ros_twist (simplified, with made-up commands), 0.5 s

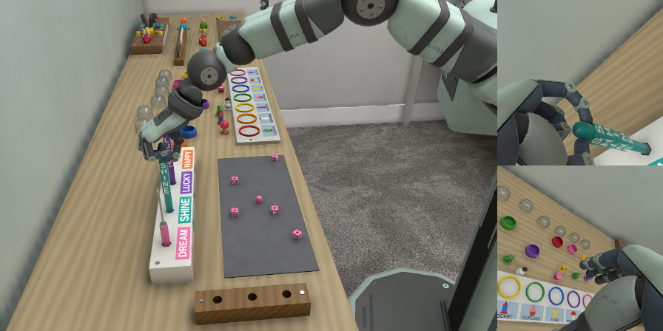R 546 -265 331, 0 0 -100, 97 -26 0, 81, tips 13 -10 103, 18 89 104, 3 90 105, -11 90 102. L 679 302 164, 0 0 -100, -87 -50 0, 1, tips 7 -28 90, 23 -47 92, 6 -37 60, -8 -35 53. Base. Camera 361 940 600, 19 -82 -54, -98 -22 -1

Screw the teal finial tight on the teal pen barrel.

right_twist: {linear: {x: 0.000, y: 0.000, z: 0.000}, angular: {x: 0.00, y: 0.00, z: 0.00}}
right_gripper: {position: 0.081}
right_thumb: {thumb_x: 0.000, thumb_y: 0.000, thumb_z: 0.000}
right_index: {index_x: 0.000, index_y: 0.000, index_z: 0.000}
right_middle: {middle_x: 0.000, middle_y: 0.000, middle_z: 0.000}
right_ring: {ring_x: 0.000, ring_y: 0.000, ring_z: 0.000}
left_twist: {linear: {x: 0.000, y: 0.000, z: 0.000}, angular: {x: 0.00, y: 0.00, z: 0.00}}
left_gripper: {position: 0.009}
left_thumb: {thumb_x: 0.021, thumb_y: 0.007, thumb_z: -0.001}
left_index: {index_x: -0.017, index_y: -0.011, index_z: -0.001}
left_middle: {middle_x: 0.000, middle_y: 0.000, middle_z: 0.000}
left_ring: {ring_x: 0.000, ring_y: 0.000, ring_z: 0.000}
cmd_vel: {linear: {x: 0.000, y: 0.000}, angular: {z: 0.000}}
